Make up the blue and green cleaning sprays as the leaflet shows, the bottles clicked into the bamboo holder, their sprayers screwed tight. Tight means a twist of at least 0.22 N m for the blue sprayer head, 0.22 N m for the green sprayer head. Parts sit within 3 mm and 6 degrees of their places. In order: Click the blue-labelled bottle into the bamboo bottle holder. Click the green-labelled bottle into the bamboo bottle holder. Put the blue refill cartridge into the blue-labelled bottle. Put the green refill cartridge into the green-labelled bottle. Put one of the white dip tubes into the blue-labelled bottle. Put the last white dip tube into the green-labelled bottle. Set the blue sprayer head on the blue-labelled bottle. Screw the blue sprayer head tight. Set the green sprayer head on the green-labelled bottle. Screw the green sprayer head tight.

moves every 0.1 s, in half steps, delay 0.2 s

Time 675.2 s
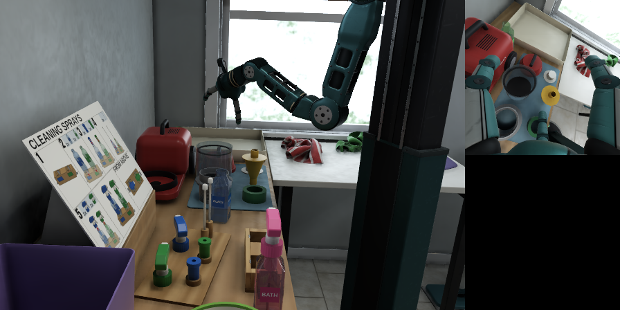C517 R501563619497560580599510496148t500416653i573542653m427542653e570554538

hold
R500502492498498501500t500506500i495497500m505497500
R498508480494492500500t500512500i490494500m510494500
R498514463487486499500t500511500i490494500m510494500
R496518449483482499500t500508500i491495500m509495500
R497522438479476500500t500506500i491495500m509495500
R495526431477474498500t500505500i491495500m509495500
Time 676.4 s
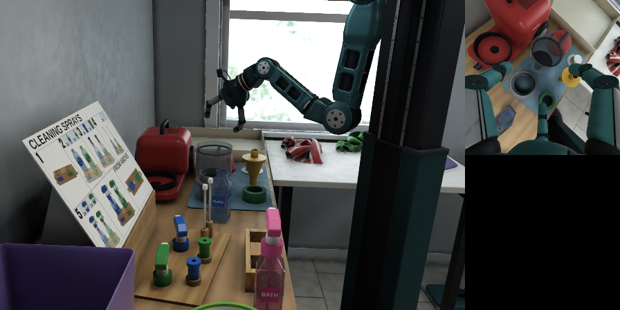C517 R498572595477579556596511525099t500438653i549528653m451528653e578555533

R495528431476472494500t500508500i490494500m510494500
R493528431476470494500t500508500i491495500m509495500
R493528431476470494500t500510500i495497500m505497500
R494526433476472494500t500512500i496498500m504498500
R494526433476472494500t500501499i497498499m503498499
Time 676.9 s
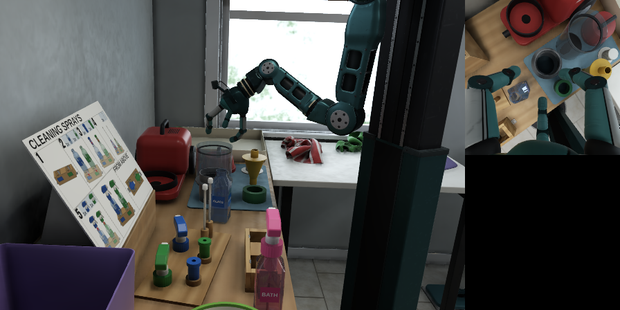C517 R496580575469590531587514547068t500451653i534520653m466520653e580556531

R493526438478472496500t500509498i486492496m514492496
R493524444480474495500t500504500i500500499m500500499
R493518454484480496500i503502501m497502501
R497512468489486497500t500501501
R499508482493492498500t500501500
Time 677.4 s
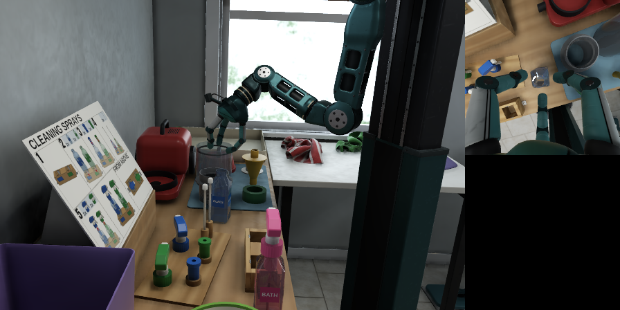C517 R494587558469595505574521563050t500463652i527516651m473516651e579555532

hold
hold
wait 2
R502516501500498500500
R507534502502496499500
R509548504502496499500
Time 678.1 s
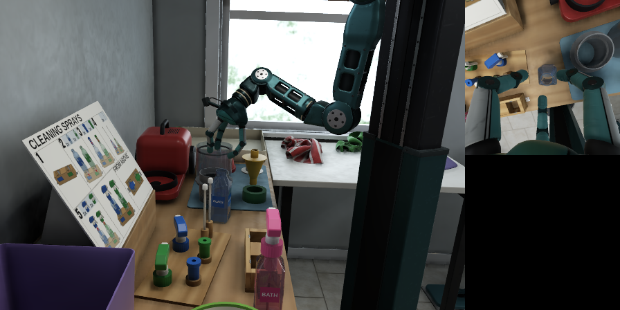C517 R494588554470595500571523566055t500464652i531518653m469518653e578555532

R511552503502496499500
R509550502
R504542501500498500500
R500534500
R500528500
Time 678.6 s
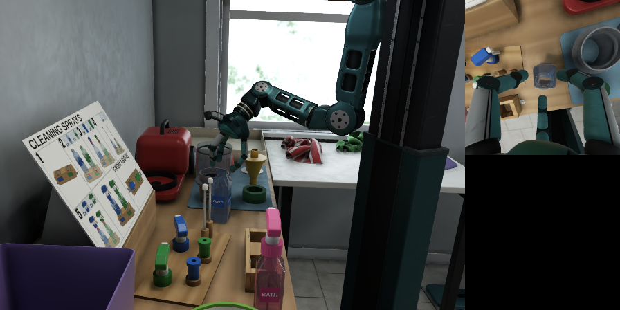C517 R496600555470595500569522569055t500464652i531518653m469518653e580556531

R500518500
hold
hold
hold
hold
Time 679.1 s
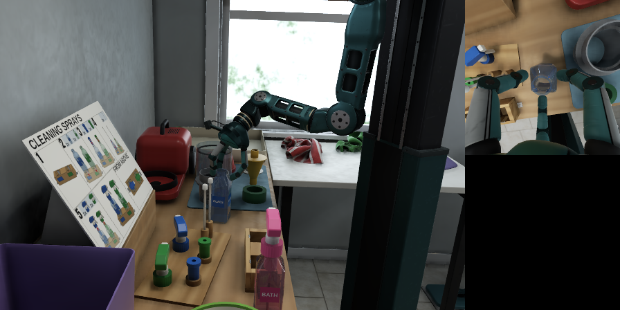C517 R496606555470595499569522569055t500464652i531518653m469518653e580556531

Rt500503500i497498500m503498500
Rt500505500i495497500m505497500
Rt500505500
Rt500505500i495497500m505497500
Rt500505500i495497500m505497500
Rt500505500i495497500m505497500
Rt500505500i495497500m505497500
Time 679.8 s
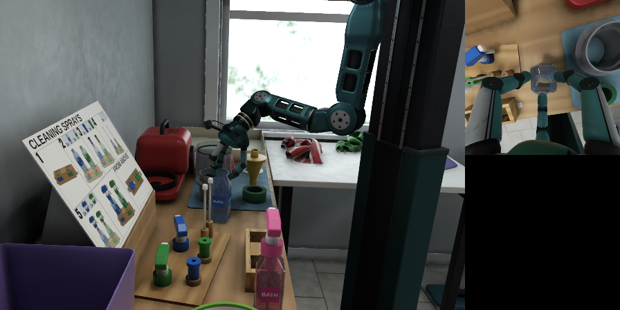C517 R496606555470595499569522569044t500469652i526515653m474515653e580556531

Rt500505500i495497500m505497500
Rt500501499i499499499m502499499
Rt500505498i494496497m507496497
Rt500509496i489493494m512493494
Ri490494496m511494495
Rt500508497
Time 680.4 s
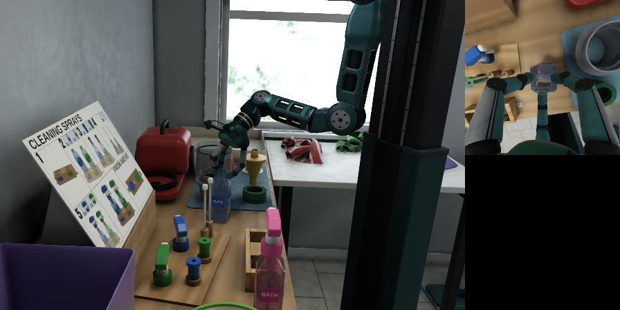C517 R496606555470595499569522569034t500474653i521512653m478513653e580556531

hold
hold
R500478500
R500458500
R500452500
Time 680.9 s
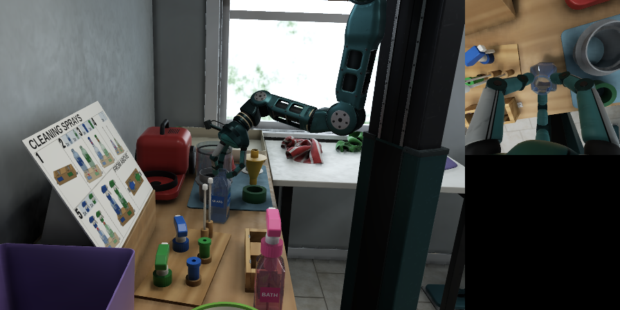C517 R496606555470596499569522569032t500475652i520512652m479512652e580556531

R500458500
R500474500t500509497i489493495m511493495
Rt500510496i487492494m513492494
Rt500511496
hold
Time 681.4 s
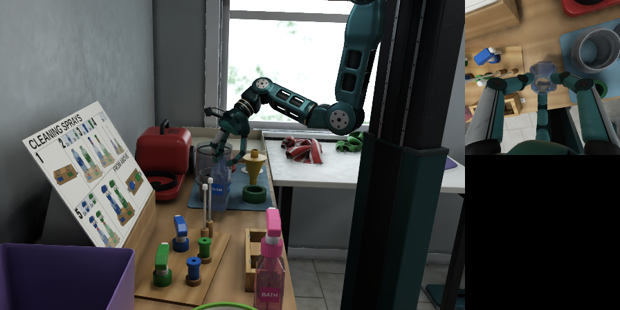C517 R496596555470595500569522569031t500475652i520512652m479512652e580556531

Rm513492494
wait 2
R509486487
R517472470500498500500
R530462450
R541456432499498498500
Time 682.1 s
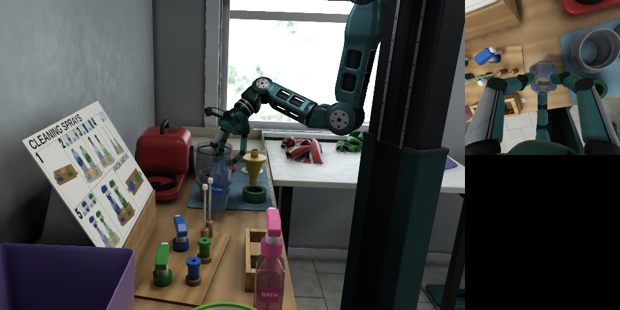C517 R497595554470595499569522569031t500475652i520512652m480512652e580556531

R547452422499498498500
R548452420499498498500
R548456418499496498500
R545458417499496498500
R542466411499496498500
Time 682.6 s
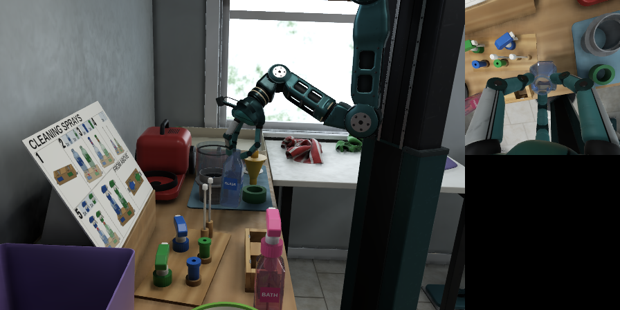C517 R507583537471596499568521570031t500475652i520512652m480512652e592555525

R538476406498494499500
R533490403498492499500
R528500401499492498500i487491493
R521512398499490498500
R517520398499490498500
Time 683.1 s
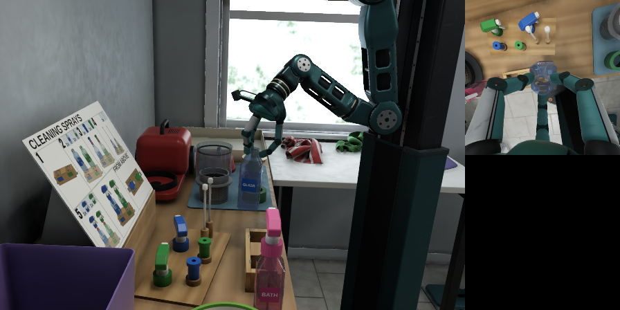C517 R518576513473596498565520573031t500475652i520512652m480512652e604553529

R513528399499488498500
R509532400498488499500
R508532404498490499500
R509532412499490498500
R507532442
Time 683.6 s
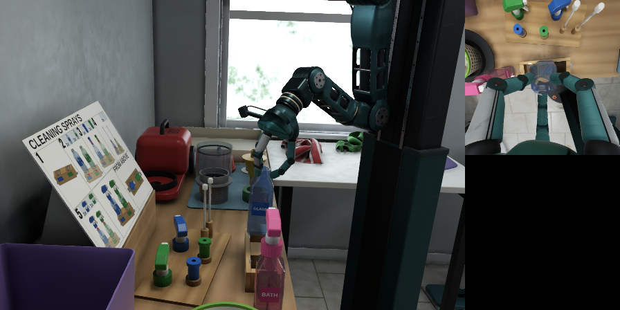C517 R522582486474597496558519579031t500475652i520512652m480512652e597554538

R504532470498498499500
R502520491
R502506499
hold
Ri488491494m513492494
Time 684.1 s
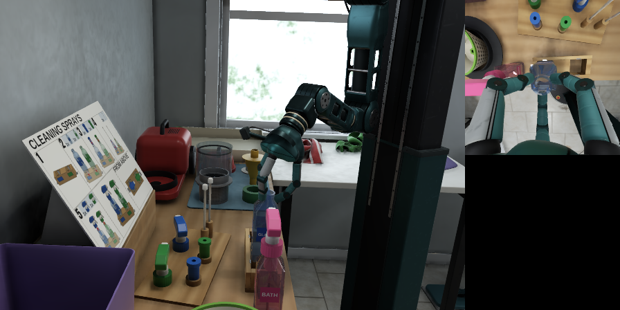C517 R523589473476597495555518581031t500475652i520511652m480512652e591555536

hold
hold
R499506498i488491494m513492494
R501512498499498498500i488491494m513492494
R501516498i488491494m513492494
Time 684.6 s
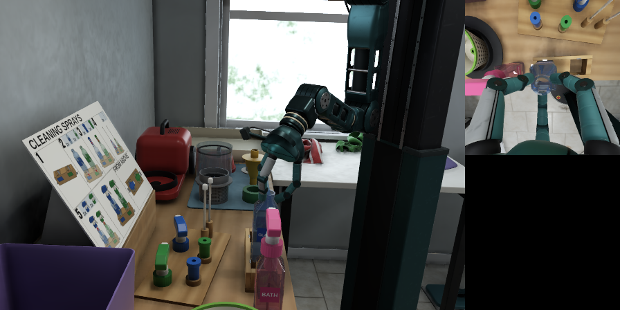C517 R523589473476597494555519581031t500475652i520511652m480512652e591555536

R500516500i488491494m513492494
R500518500i488491494m513492494
R500520500i488491494m513492494
R500528500i488491494m513492494
R500536500i488491494m513492494
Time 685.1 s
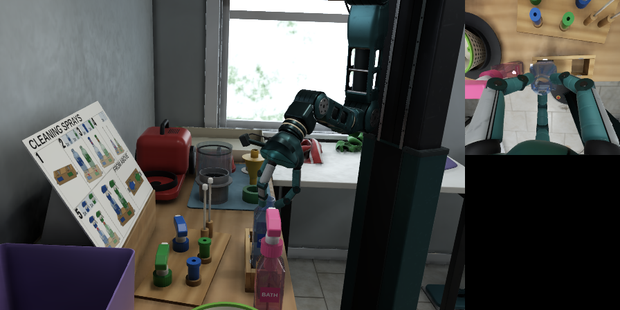C517 R524593472476597494555518582031t500475652i520511652m480512652e592555536

R500538500i488491494m513491494
R501534502i488491494m513491494
R501520502i488491494m513491494
Ri488491494m513491494
Ri488491494m513491494
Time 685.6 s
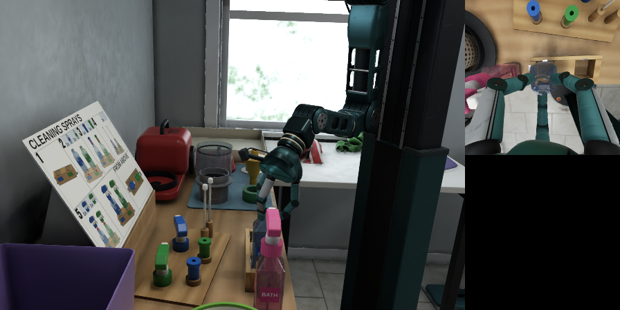C517 R523602472477597494555518582031t500475652i520512652m480512652e593555537

Ri488491494m512491494
Rt500514494i484489491m517489491
Rt500524488i472482481m529482481
R500502500t500533481i462477469m538477469
R500508500i462477469m538477468
R500516500t500533480i463477469m538477468
R498524501i463477470m538477469
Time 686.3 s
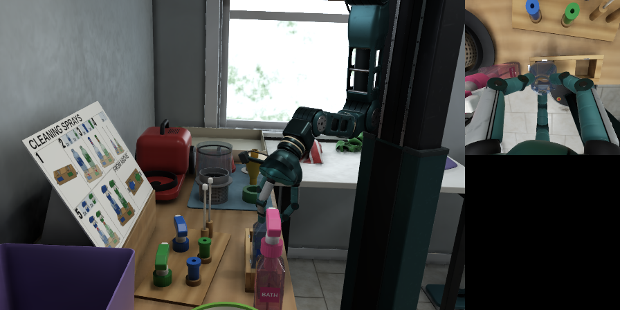C517 R524603472477597494555518582029t500476652i519511652m480511652e593555537

R499530502i463477469m538477469
R499530502
R499528502
R499520502502502499500
R499510502
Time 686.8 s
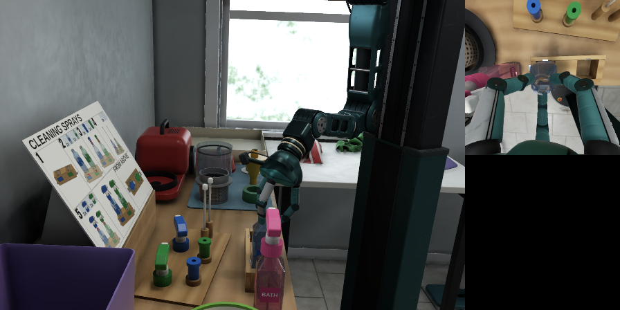C517 R524604472477597493554519582029t500476652i519511651m481511651e593555537

R499500502
R501492502
R501492502
hold
hold
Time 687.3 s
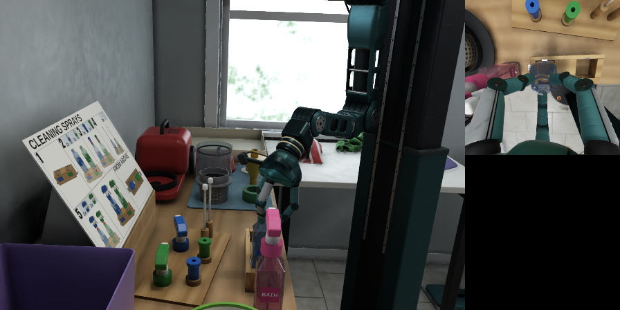C517 R524604472478597494555517582029t500476652i519511651m481511652e593555537

R501498502
R501502502t500525487i469482479m531482479
Rt500509497i488493495m512493495
Rt500499500i500500501m499500500
Rt500499500i501500500m499501500
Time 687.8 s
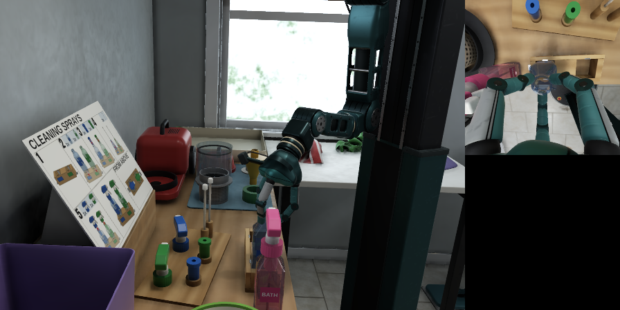C517 R524604472477597494555518581029t500475652i519511652m481511652e593555537

Rt500499499i501501499m499501499
Rt500499499i501501499m499501499
R500502500t500497500i503502500m497502500
Rt500497500
Ri502501500
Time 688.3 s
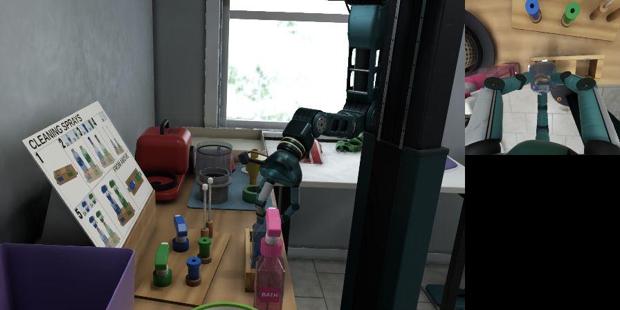C517 R524604472477597494555518581035t500472652i522513652m478512651e593555538

Rt500500501i502501500m497502500
Ri502501500
Ri502501500m498501500
Rt500499500m499501501
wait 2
R500482500
R500460500
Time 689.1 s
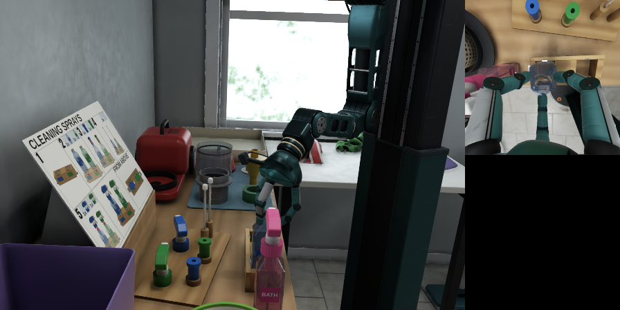C517 R524604472477597494555519581044t500469653i526515652m473515652e593555537

R500436500498500499500
R500418500494498500500
R500408500491498498500
R498404501489498497500
R498408501489500497500
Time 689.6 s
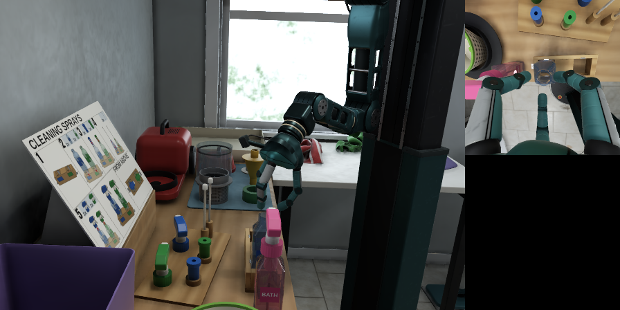C517 R524591472477597491555520581045t500469653i526515652m473515653e592555537

R498418501491500496500
R500438500493500498500
R500458500496498499500
R500480500
hold
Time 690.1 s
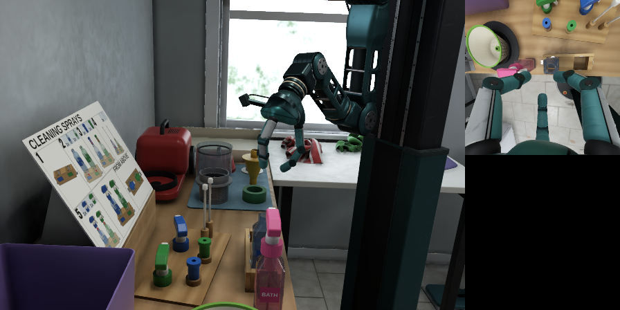C517 R524569472479596482554527579045t500469653i526515652m473515653e588556531

hold
hold
B500500498
B499500493
B497500486
B495500477
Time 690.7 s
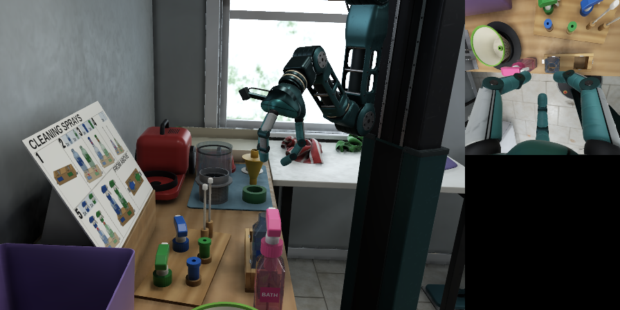C517 R523566472479596481554527580045t500469653i526515652m473515653e586556530

R501498502 B493500470
B492500462
R501500502500502500500 B490500456
R501500502 B489501449
B487501443
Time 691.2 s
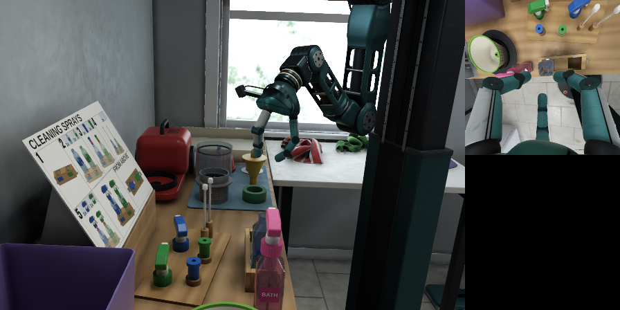C517 R521566481478596483561527575045t500469653i526515652m473515653e588556532

B486501437
B485501433
B485501428
R500500500 B484501424
B483501420
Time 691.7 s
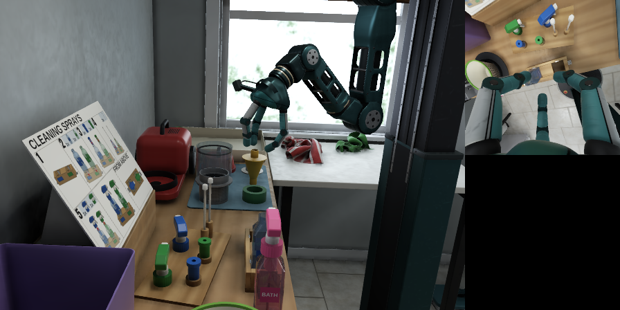C517 R517566502474596489576527559045t500469653i526515652m473515653e595556538

B482501418
B482502416
B481502415
B481502415
R500500500 B481502416
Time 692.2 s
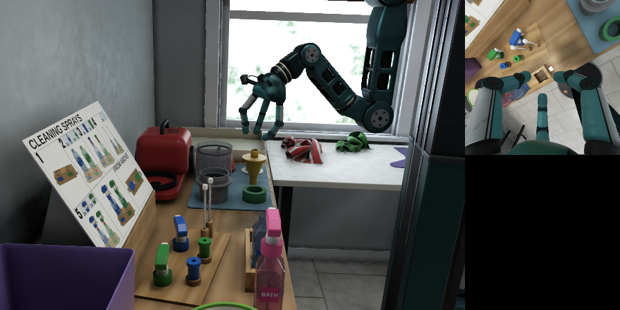C517 R520566530472596496590527534045t500469653i526515652m473515653e604556542

B482502416
B482502418
B483502420
B483502423
B484501427
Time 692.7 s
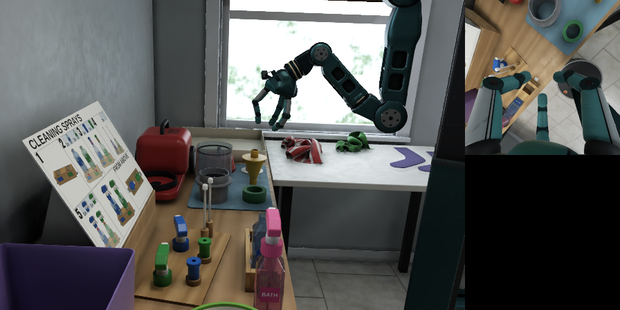C517 R532566559472596505596527505045t500469653i526515652m473515653e616556543

B485501431
B486501435
B487501440
B489501447
B490501453
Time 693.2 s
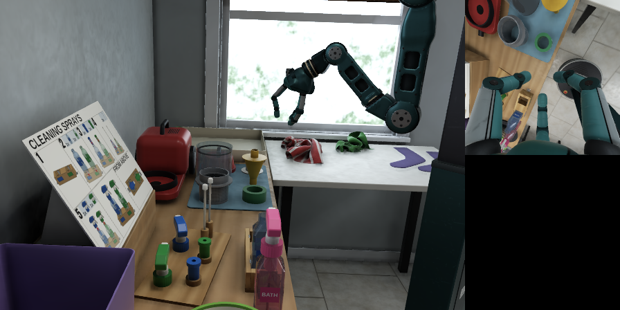C517 R549566579475596512594527479045t500469653i526515652m473515653e625556542

B491501460
R498500499 B493501467
B495501474
B496501481
B498501489
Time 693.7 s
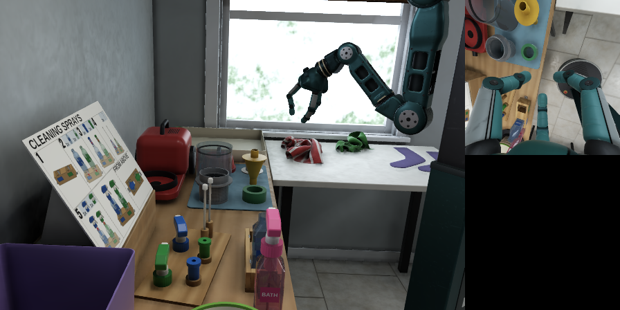C517 R561566588477596516589527464045t500469653i526515652m473515653e631556539

B501501496
B510501499
B522501500
B536500497
B547500493
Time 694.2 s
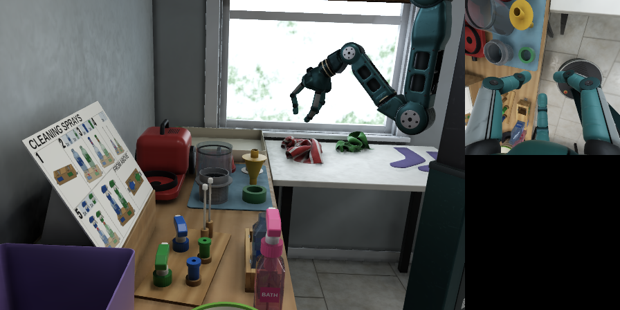C517 R563566590478596517588528461045t500469653i526515652m473515653e631556540

B556500495
B562500496
B564500496
B564499496
B561499496
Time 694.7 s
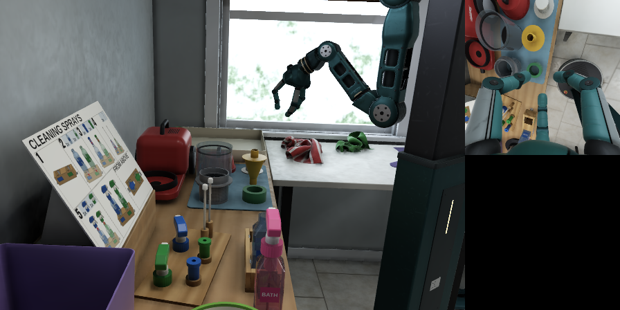C517 R549566612478596517588527461045t500469653i526515652m473515653e618556561

B555499497
B546499499
B536499499
B523499500
hold
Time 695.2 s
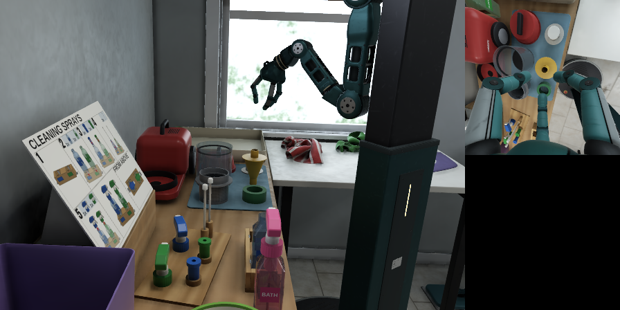C517 R533567639478596517588527460045t500469653i526515652m473515653e601556587

hold
hold
hold
hold
hold
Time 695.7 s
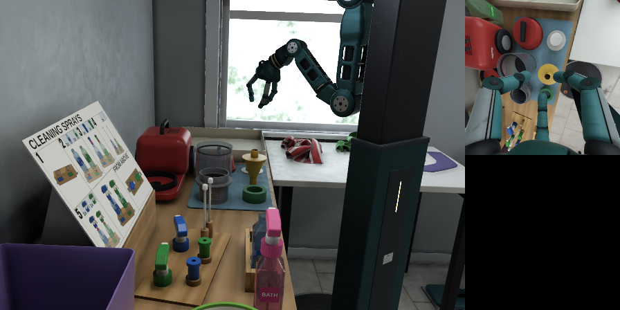C517 R530566643478596517588527460045t500469653i526515652m473515653e598556592

hold
hold
hold
hold
hold
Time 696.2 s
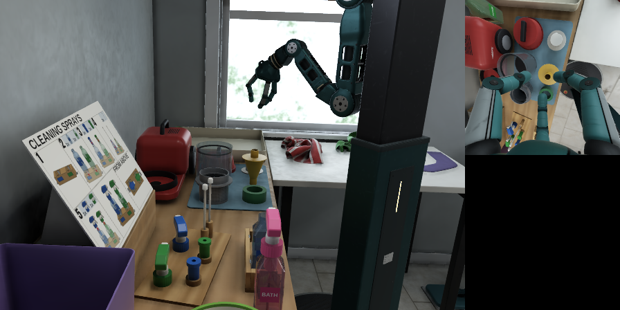C517 R530567643478596517588527461045t500469653i526515652m473515653e598556592

R499480502t500495500i505503501m495503500 B500500500
R495458504
R477448513502492499500
R453450526506484498500i502501500
R430458540508478498500
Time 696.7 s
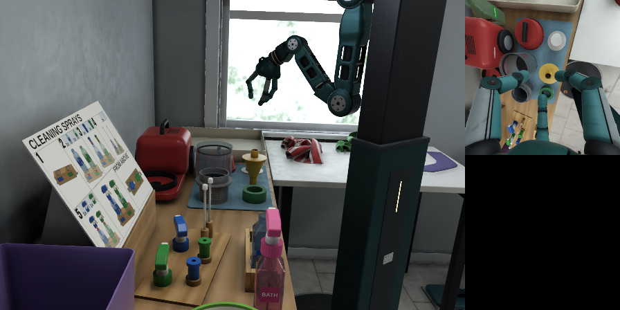C517 R530562643478596517588527461052t500465653i529517653m470517653e595556594

R416466549510474497500
R411470552510472497500
R411470552510472499500
R413470552510472499500
R412470550510470499500
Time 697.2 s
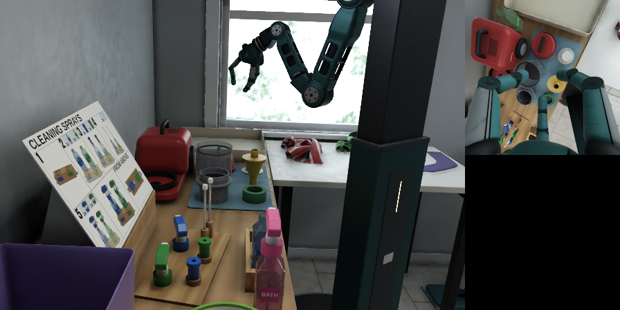C517 R511551654476595519594527481056t500464653i531518653m468518653e575551611

R412470550510472499500
R411470552511472501500
R411470552511472501500
R411470552511472501500
R410470550511472501500
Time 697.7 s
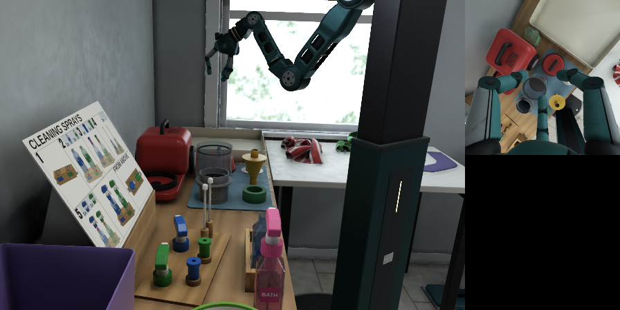C517 R488543667473594521596526509056t500464653i531518653m468518653e557539626

R412470550512474499500
R413470552512474499500
R413470552511472501500
R420474547509474502500
R432478540509480502500
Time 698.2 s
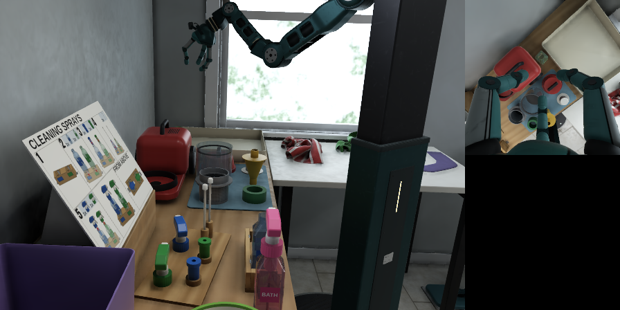C517 R464535681469592523591522535056t500464653i531518653m468518653e542520638

R450484529507486502500
R466488520504490501500
R484494511502494501500
R495498504
hold
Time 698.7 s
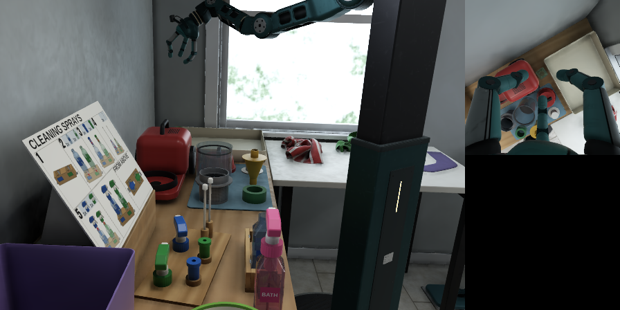C517 R448530690465591523584519551056t500464653i531518653m468518653e533496645

hold
hold
R500506500
R500514500e500514500
R500524500e500526500
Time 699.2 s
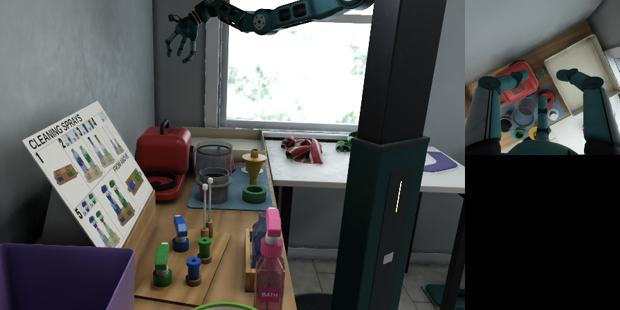C517 R447530691465591523583519552056t500464653i531518653m468518653e532494646

R500532500e500534500
R501540502e500538500
R500550500e500544500
R500552500e500546500
R500544500e500544500
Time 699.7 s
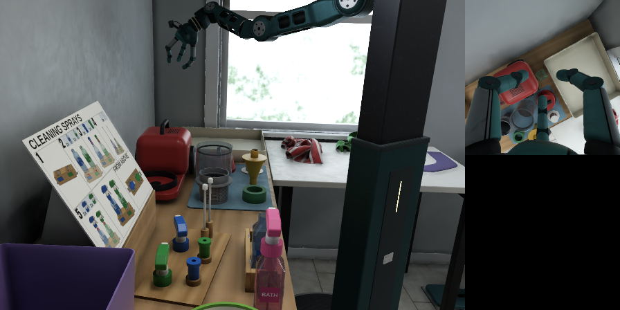C517 R447537691464591523583519552056t500464653i531518653m468518653e532501646

R500542500e500544500
R502542499e500544500
R502542499e500540500
R500534500e500534500
R500534500e498534501
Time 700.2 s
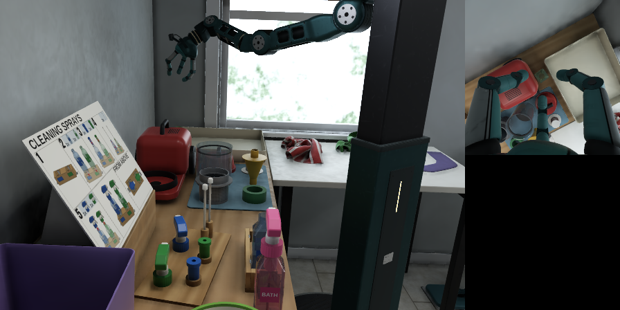C517 R447550691465591523583519552056t500464653i531518653m468518653e533513646

R500536500e498538501
R500542500e500542500
R500540500e500542500
R500542500e500542500
R500544500e500542500
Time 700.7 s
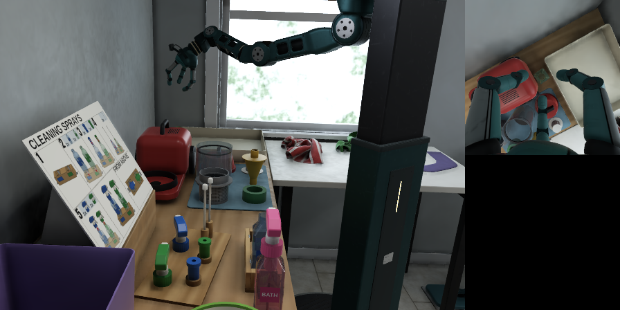C517 R447560691465591523583519552056t500464653i531518653m468518653e533523646

R500542500e500540500
R500536500e500538500
R500538500e500540500
R500542500e500542500
R500542500e500542500
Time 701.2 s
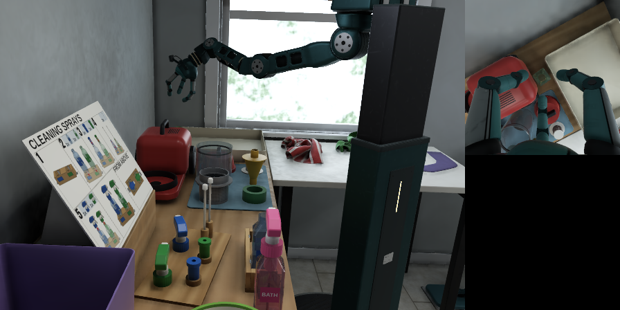C517 R447571691464591523583519552056t500464653i531518653m468518653e533534646

R500540500e500542500
R502542499e500544500
R502540499e500540500
R500536500e500536500
R500532500e498534501
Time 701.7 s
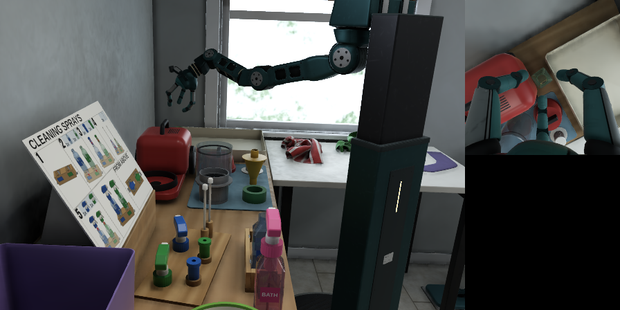C517 R447582691465591523583519552056t500464653i531518653m468518653e533545646

R500528500e498534501
R500518500e498526501
R500508500e498512501
hold
hold
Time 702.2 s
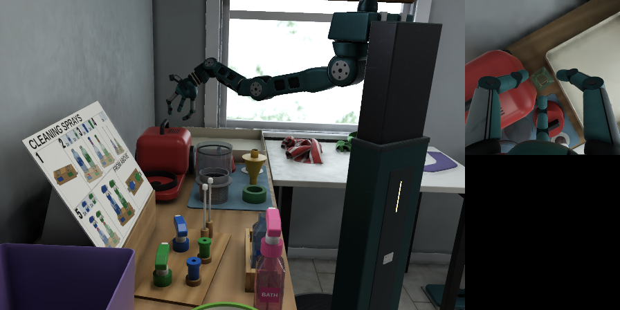C517 R447590691465591523583519552056t500464653i531518653m468518653e533554646

hold
hold
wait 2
R502524499
R502546499502500499500
R502560501
